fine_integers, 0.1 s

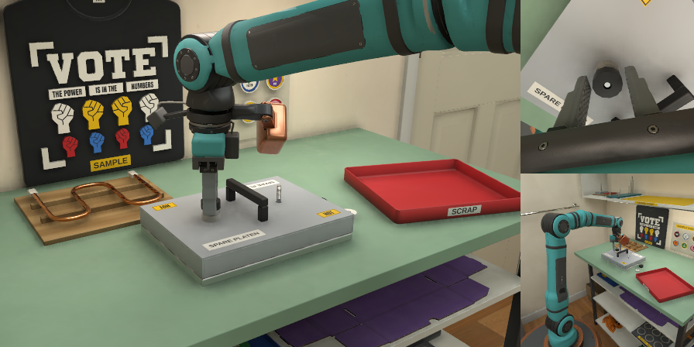R 678 178 78, 1 0 -100, 85 -53 1, 41. Camera -69 590 432, 78 -53 -34, -56 -83 2
67816,17751,7778,27486,15159,124,4070

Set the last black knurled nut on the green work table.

67831,17743,7761,28816,12639,45,4070
